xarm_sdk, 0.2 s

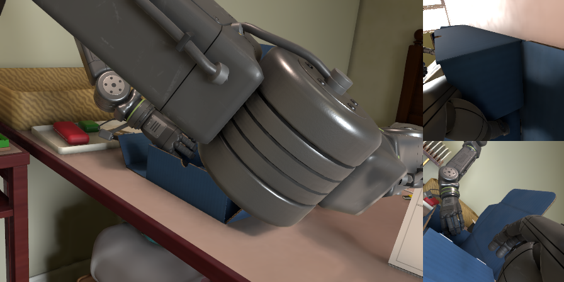R 527 -169 910, 13 63 -76, 16 75 64, 45, tips 13 11 105, 18 68 105, 3 68 105, -10 69 102, -23 71 92. L 525 105 834, 81 2 -59, 5 99 11, 0, tips 17 -35 105, 24 -45 105, 4 -43 103, -10 -40 101, -23 -41 92. Base. Camera -2 -614 1124, 61 74 -27, 79 -61 10
right.set_servo_cartesian([527.0, -168.5, 909.9, 139.9, -0.2, 168.4])
right.set_gripper_position(474)
right.move_thumb(12.6, 10.9, 104.6)
right.move_index(17.8, 68.5, 105.3)
right.move_middle(3.0, 68.4, 105.2)
right.move_ring(-10.3, 69.3, 101.9)
right.move_little(-23.2, 70.9, 91.8)
left.set_servo_cartesian([524.8, 105.3, 833.7, 169.6, 53.1, 168.5])
left.set_gripper_position(0)
left.move_thumb(16.7, -34.6, 105.0)
left.move_index(23.8, -45.4, 105.0)
left.move_middle(3.6, -42.6, 103.4)
left.move_ring(-9.9, -40.1, 101.3)
left.move_little(-22.8, -41.5, 91.9)
base.move(0.0, 0.0, 0.0)

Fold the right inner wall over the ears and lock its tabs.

right.set_servo_cartesian([527.0, -147.7, 879.9, 134.6, -0.1, 173.5])
right.set_gripper_position(485)
right.move_thumb(12.1, 10.2, 104.6)
right.move_index(17.8, 68.9, 105.3)
right.move_middle(2.8, 68.8, 105.2)
right.move_ring(-10.4, 69.1, 101.9)
right.move_little(-23.3, 71.3, 91.6)
left.set_servo_cartesian([525.9, 105.9, 828.7, 169.4, 54.4, 167.6])
left.move_thumb(16.7, -66.6, 86.9)
left.move_index(16.1, -31.0, 98.2)
left.move_middle(3.9, -37.7, 100.7)
left.move_ring(-9.4, -38.1, 100.0)
left.move_little(-22.7, -41.4, 91.9)
